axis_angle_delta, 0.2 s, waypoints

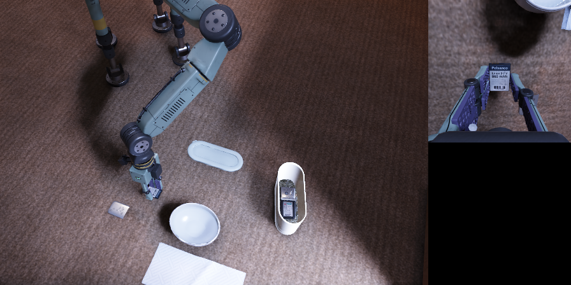R 699 -173 60, 13 -4 -99, 71 -69 12, 33. Camera 1216 -161 1039, -51 21 -83, 40 92 -2

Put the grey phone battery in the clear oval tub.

position: 0.7 1.1 2.4; rotation: -0.34 -0.93 0.12 8.6; gripper: 0.0
